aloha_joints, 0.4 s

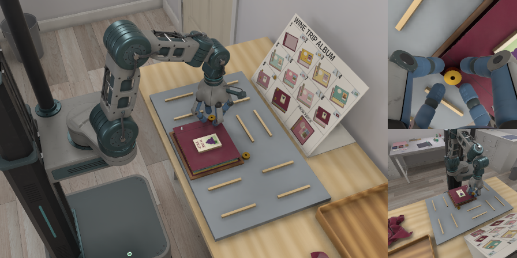R joints 67 -76 9 115 0 56 -170, 454 -98 78, 0 0 -100, -100 0 0, 37, tips 0 -28 157, 28 0 157, 0 28 157, -28 0 157. Torso joints 503. Base. Camera 59 -1006 1111, 23 63 -74, 94 -35 0
[1.164, -1.326, 0.151, 2.010, -0.004, 0.980, -2.975, 0.23, 0.000, -0.028, 0.157, 0.028, 0.000, 0.157, 0.000, 0.028, 0.157, -0.028, 0.000, 0.157, 0.503, 0.000, 0.000, 0.000]

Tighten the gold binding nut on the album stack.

[1.162, -1.324, 0.155, 2.015, -0.004, 0.971, -2.942, 0.15, 0.000, -0.022, 0.157, 0.021, 0.000, 0.157, 0.000, 0.021, 0.157, -0.021, 0.000, 0.157, 0.503, 0.000, 0.000, 0.000]
